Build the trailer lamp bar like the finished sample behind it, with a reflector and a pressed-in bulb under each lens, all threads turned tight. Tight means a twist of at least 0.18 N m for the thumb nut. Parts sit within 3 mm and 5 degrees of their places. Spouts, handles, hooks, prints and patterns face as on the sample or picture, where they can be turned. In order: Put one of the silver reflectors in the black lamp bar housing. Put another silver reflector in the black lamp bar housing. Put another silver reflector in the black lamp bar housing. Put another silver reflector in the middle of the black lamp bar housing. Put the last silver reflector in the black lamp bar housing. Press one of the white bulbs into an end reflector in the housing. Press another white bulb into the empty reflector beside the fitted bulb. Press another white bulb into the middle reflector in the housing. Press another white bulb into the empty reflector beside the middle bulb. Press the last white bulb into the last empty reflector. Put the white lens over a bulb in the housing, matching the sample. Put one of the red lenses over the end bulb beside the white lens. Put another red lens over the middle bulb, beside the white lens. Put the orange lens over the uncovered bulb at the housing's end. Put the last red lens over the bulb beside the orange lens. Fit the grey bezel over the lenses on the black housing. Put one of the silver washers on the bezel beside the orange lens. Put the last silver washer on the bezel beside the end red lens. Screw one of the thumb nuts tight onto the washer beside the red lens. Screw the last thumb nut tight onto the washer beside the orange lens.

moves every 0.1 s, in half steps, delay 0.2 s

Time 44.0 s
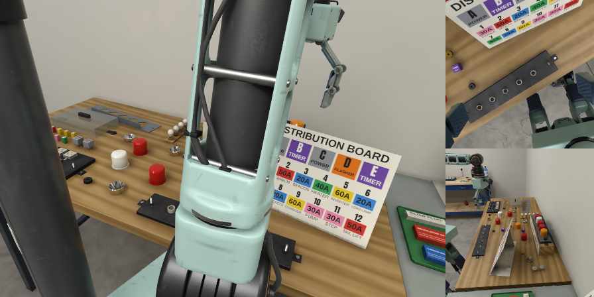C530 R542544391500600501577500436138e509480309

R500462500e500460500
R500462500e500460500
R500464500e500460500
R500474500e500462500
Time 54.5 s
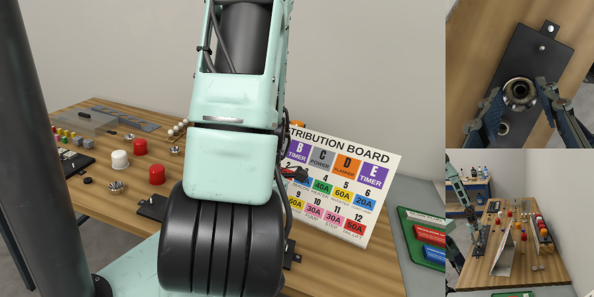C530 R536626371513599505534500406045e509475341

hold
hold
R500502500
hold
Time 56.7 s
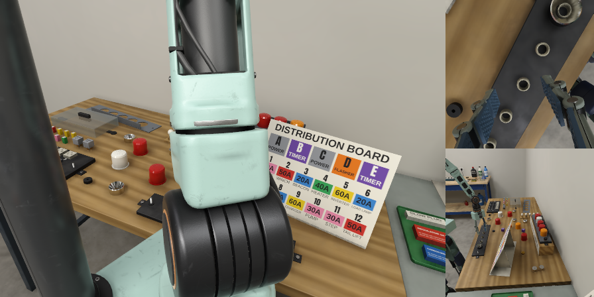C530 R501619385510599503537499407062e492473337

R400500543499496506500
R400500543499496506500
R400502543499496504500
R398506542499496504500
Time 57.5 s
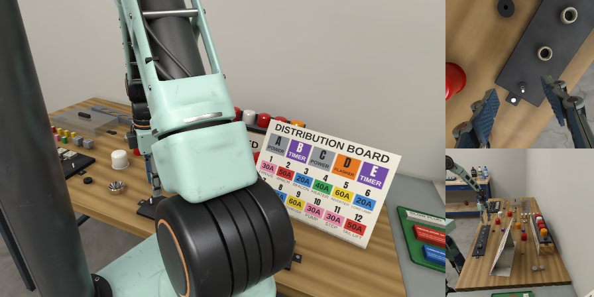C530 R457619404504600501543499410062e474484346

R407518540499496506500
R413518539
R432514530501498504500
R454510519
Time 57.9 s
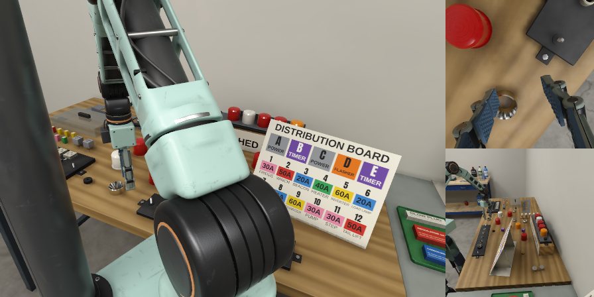C530 R435623413501600500545499411062e465494352

R480504509
hold
hold
hold
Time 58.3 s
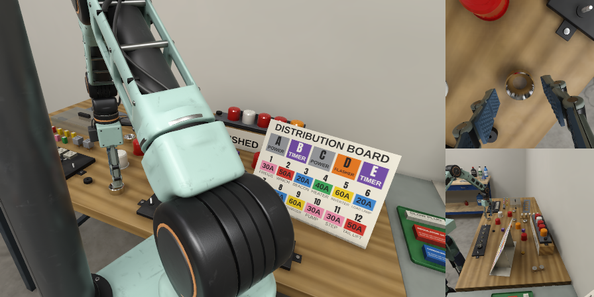C530 R427625417500600500546500411062e460501355

R498510498
R496520497
R496532497
R498538500
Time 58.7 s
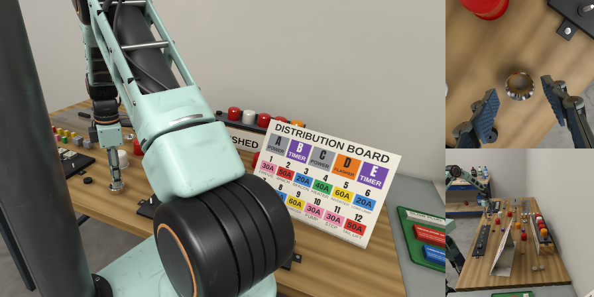C530 R427626416500600500546500411062e460501355

R498534500
R500522502
R500510502
hold
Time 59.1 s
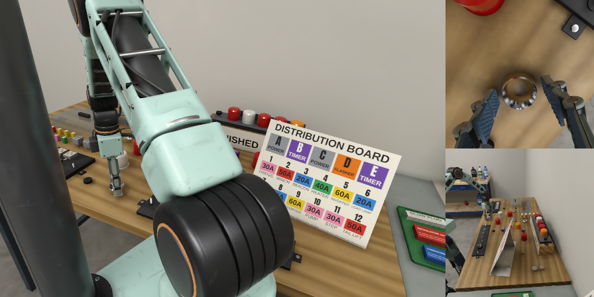C530 R426633416500600500546500411062e458505357

hold
R500500500500500500480
hold
hold
hold
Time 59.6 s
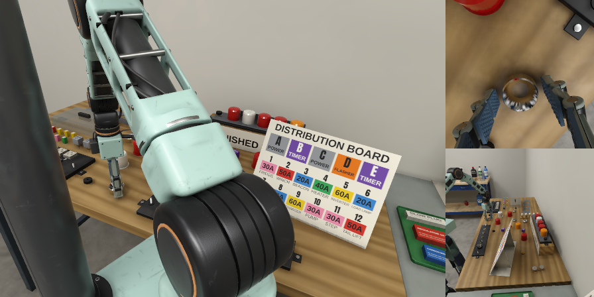C530 R426634416500600500546500411061e458506358

hold
hold
R500500500500500500495
hold
hold
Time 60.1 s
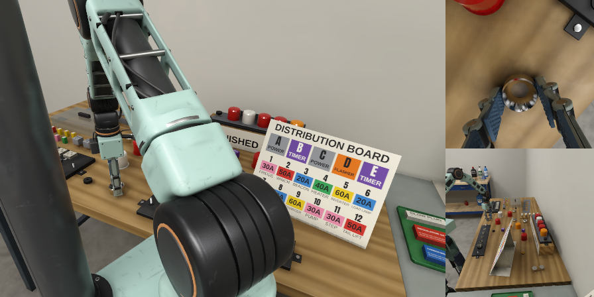C530 R426634416500600500546500411045e458506358

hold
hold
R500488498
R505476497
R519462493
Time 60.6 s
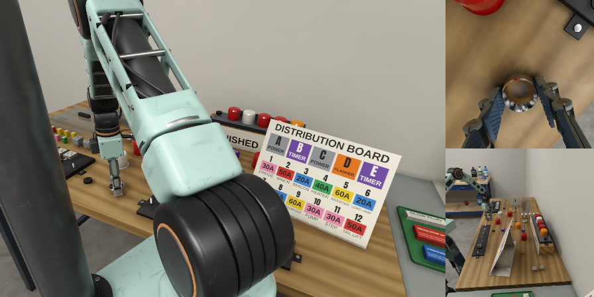C530 R426634416500600500546500411045e458506358

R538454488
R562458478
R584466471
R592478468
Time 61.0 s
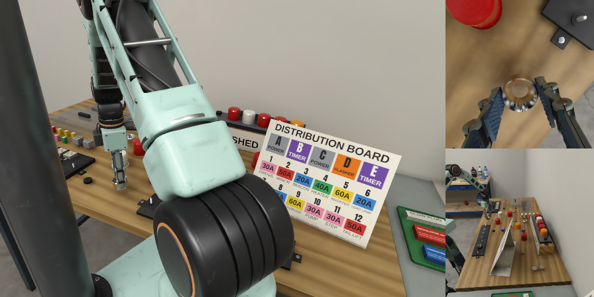C530 R431627415500600501546501411046e462499355

R595486467
R595494465
R595496467
R595500467
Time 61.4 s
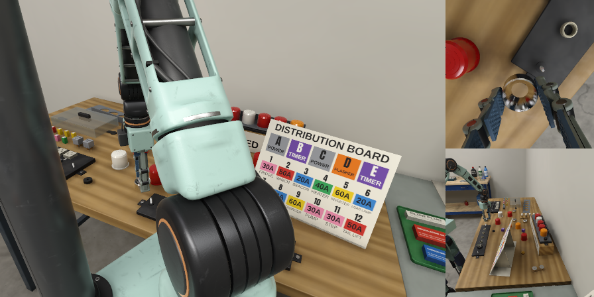C530 R453621407499600501546501411045e472488350

R592502468
R593504466
R591504466498500500500
R588506470
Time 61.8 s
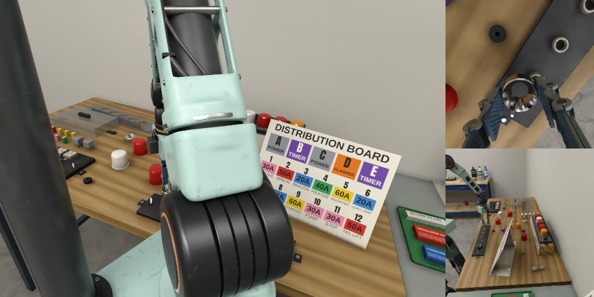C530 R471621401500600501546501411045e483482347

R577506474
R558506479
R539504486
R517502495
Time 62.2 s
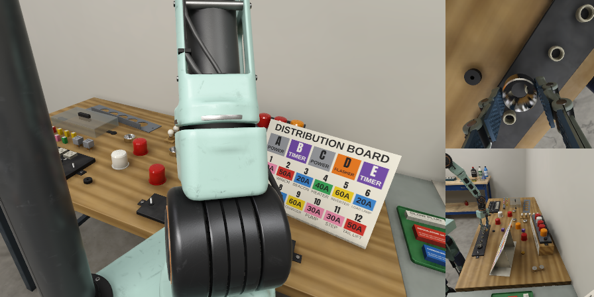C530 R492622393499600500546500411045e493478346

R504500499
R500500500
hold
R498500500
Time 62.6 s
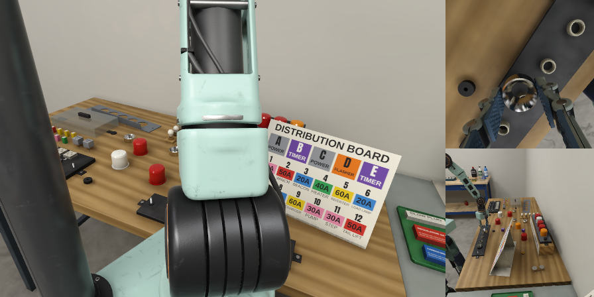C530 R495623392500600500546500411045e495478345

R487502494
R476506488
R472514485
R472522487
R483526493
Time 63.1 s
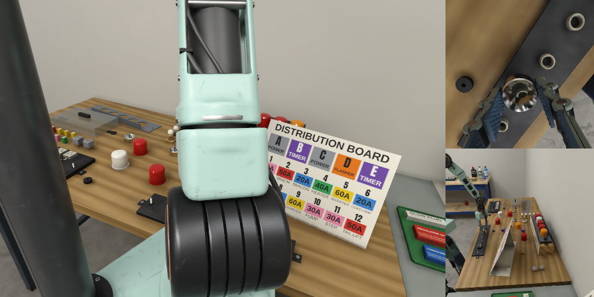C530 R493623391500600500546500411045e494478345

R494524497
R500522498
R502520500
hold
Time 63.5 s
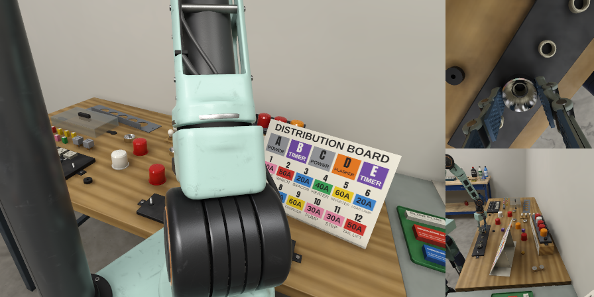C530 R489629389500600500546500411045e491481348

hold
hold
R498500500500500500510
R500500500500500500509
